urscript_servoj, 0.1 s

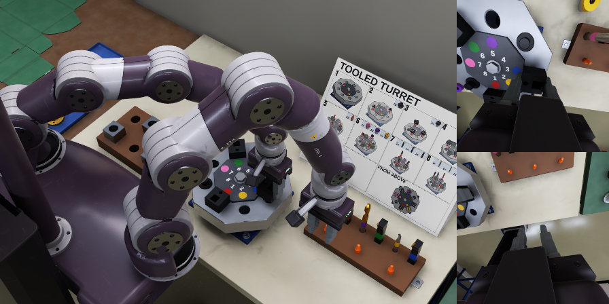R joints 33 18 23 114 0 25 -33, 332 -365 258, -1 0 -100, 1 -100 0, 31. L joints -44 61 19 60 0 41 44, 425 -157 132, 0 1 -100, 0 -100 -1, 44. Torso joints 845. Base. Camera -291 -690 1362, 47 43 -77, 64 -77 -4
servoj([0.5720, 0.3172, 0.4046, 1.9982, -0.0026, 0.4277, -0.5752]) # right
rq_move(170) # right
servoj([-0.7601, 1.0569, 0.3345, 1.0457, -0.0056, 0.7109, 0.7627]) # left
rq_move(136) # left
set_torso([0.845])
set_base([0.000, 0.000, 0.0000])

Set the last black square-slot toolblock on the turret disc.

servoj([-0.7608, 1.0682, 0.3347, 1.0389, -0.0056, 0.7042, 0.7634]) # left
rq_move(169) # left
